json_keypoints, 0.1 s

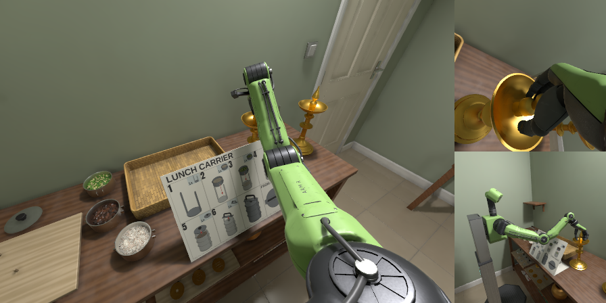R 613 -519 271, -19 -23 -96, 87 -49 -5, 43, tips 15 18 124, 22 76 126, 4 76 125, -13 76 122. Base. Head -33 40. Camera 121 -47 641, 64 -42 -64, -55 -84 0
{"arm": {"points": [636.1, -491.6, 385.4, 586.0, -503.1, 272.4, 640.7, -534.3, 269.0], "thumb": [14.9, 17.8, 124.3], "index": [21.5, 75.9, 125.7], "middle": [4.2, 76.0, 125.1], "ring": [-12.5, 76.1, 121.8]}, "base": [0.0, 0.0, 0.000], "head": [-0.577, 0.699]}

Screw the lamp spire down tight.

{"arm": {"points": [636.6, -490.8, 385.6, 586.0, -502.9, 272.9, 641.3, -534.1, 269.3], "thumb": [14.2, 17.6, 124.4], "middle": [4.3, 75.8, 125.3], "ring": [-12.5, 76.2, 121.8]}}
